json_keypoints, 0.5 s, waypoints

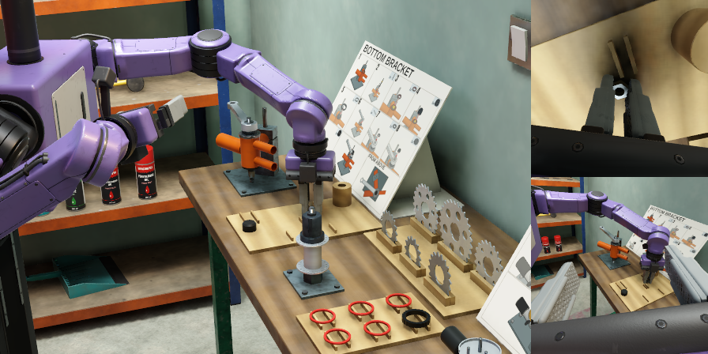R 363 -306 1214, 16 99 -7, 95 -13 29, 94. L 586 65 882, 0 0 -100, 100 -9 1, 16. Camera 697 -1582 1645, -11 92 -38, 99 11 -4
{"right": {"points": [344.2, -424.1, 1222.2, 308.8, -298.5, 1197.5, 417.0, -313.2, 1230.3]}, "left": {"points": [585.6, 65.2, 1002.1, 604.2, 63.2, 882.2, 568.3, 66.4, 882.0]}}

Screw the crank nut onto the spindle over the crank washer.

{"right": {"points": [343.9, -424.0, 1222.3, 308.5, -298.3, 1197.5, 416.7, -313.2, 1230.4]}, "left": {"points": [497.2, 156.7, 1149.5, 506.9, 160.9, 1029.5, 488.4, 152.1, 1029.4]}}
